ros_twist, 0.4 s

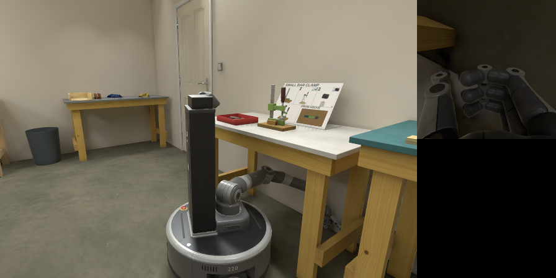R 808 86 32, 21 -24 -95, -59 74 -32, 44, tips 0 -93 176, 30 -25 119, 0 -25 119, -30 -25 119. Base. Camera -256 -1113 1043, 17 95 -25, 98 -18 -1

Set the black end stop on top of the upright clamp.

twist: {linear: {x: 0.035, y: -0.076, z: -0.021}, angular: {x: 0.00, y: 0.00, z: 0.00}}
gripper: {position: 0.044}
thumb: {thumb_x: 0.000, thumb_y: 0.000, thumb_z: 0.000}
index: {index_x: 0.000, index_y: 0.000, index_z: 0.000}
middle: {middle_x: 0.000, middle_y: 0.000, middle_z: 0.000}
ring: {ring_x: 0.000, ring_y: 0.000, ring_z: 0.000}
cmd_vel: {linear: {x: 0.000, y: 0.000}, angular: {z: 0.000}}
